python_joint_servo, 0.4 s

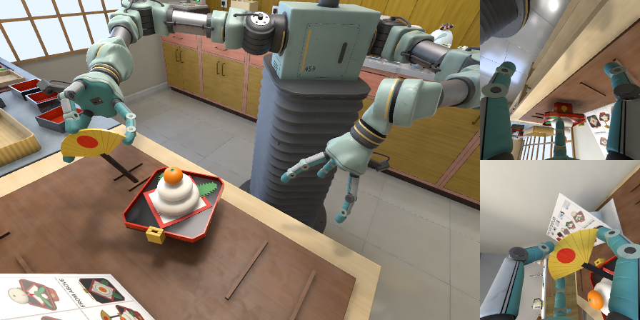R joints 62 102 -73 105 -76 1 7, 512 -580 280, 98 7 -20, -21 32 -92, 88, tips 0 -19 147, 59 35 146, -59 35 146. L joints 90 7 -92 82 -104 79 78, 504 -123 124, -2 -38 -93, 90 40 -19, 142, tips 0 82 146, 71 -41 147, -71 -41 146. Torso joints 329. Base. Camera 874 -352 515, -77 9 -63, 8 100 5
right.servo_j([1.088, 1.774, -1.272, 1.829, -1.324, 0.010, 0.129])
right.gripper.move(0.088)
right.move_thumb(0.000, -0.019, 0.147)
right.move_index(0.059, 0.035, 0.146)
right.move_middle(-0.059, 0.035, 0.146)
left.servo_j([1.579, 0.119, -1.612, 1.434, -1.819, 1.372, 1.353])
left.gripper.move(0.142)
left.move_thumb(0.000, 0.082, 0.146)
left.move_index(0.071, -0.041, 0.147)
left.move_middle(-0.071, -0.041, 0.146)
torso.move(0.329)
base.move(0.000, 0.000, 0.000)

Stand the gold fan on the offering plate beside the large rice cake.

right.servo_j([0.491, 1.782, -0.822, 1.900, -0.772, -0.349, -0.238])
right.gripper.move(0.073)
right.move_thumb(0.000, -0.008, 0.142)
right.move_index(0.054, 0.027, 0.147)
right.move_middle(-0.054, 0.027, 0.147)
left.servo_j([1.575, 0.118, -1.614, 1.434, -1.821, 1.369, 1.354])
left.move_middle(-0.072, -0.041, 0.146)
torso.move(0.332)
